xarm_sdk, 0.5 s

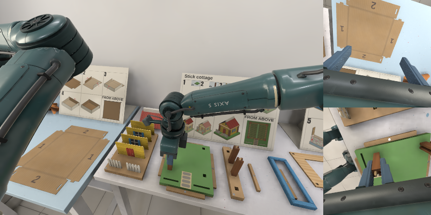R 410 53 74, 0 0 -100, 100 -2 0, 16. L 390 546 227, 0 0 -100, 0 100 0, 110. Base. Camera 117 19 463, 83 18 -53, 22 -98 0
right.set_servo_cartesian([409.5, 53.0, 74.0, 179.9, 0.0, 88.9])
right.set_gripper_position(120)
left.set_servo_cartesian([389.6, 545.7, 227.1, 180.0, 0.0, -180.0])
left.set_gripper_position(850)
base.move(0.0, 0.0, 0.0)

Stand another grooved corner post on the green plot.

right.set_servo_cartesian([409.5, 53.0, 73.0, 179.9, -0.1, 89.0])
right.set_gripper_position(228)
left.set_servo_cartesian([389.6, 545.6, 227.1, 180.0, 0.0, -180.0])
base.move(-0.1, 0.2, 0.0)
